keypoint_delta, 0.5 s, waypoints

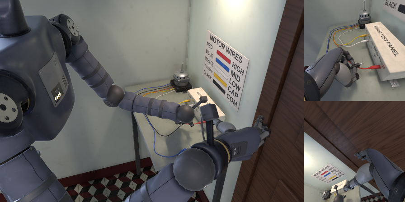R 193 397 470, 12 26 96, 99 1 -13, 96, tips 15 -12 123, 21 106 124, 4 106 125, -13 107 122, -28 104 102. L 157 786 912, 40 89 22, 47 0 -88, 1, tips 18 -34 106, 18 -57 108, 7 -44 67, -10 -41 60, -21 -40 54. Camera 841, -1 58 81, 100 2 0

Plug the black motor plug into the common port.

R500500501501500501501500500 L499512600505500483515500477t500498499i500503498m500499498r500499498l500499498
